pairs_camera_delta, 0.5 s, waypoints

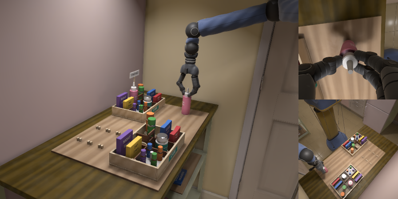R 228 -41 1412, -5 95 31, 80 22 -55, 20, tips 0 -22 174, 15 21 176, -15 22 177. Base. Camera 568, 5 -94 -34

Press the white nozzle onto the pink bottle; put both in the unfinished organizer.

position x=+0 y=-16 z=-6 rotation rx=-0.1 ry=+0.0 rz=-0.1 grip=-15 thumb thumb_x=+0 thumb_y=+33 thumb_z=-16 index index_x=+0 index_y=-27 index_z=-11 middle middle_x=+0 middle_y=-28 middle_z=-11 | base forward=+0 left=+0 turn_left=+0.0
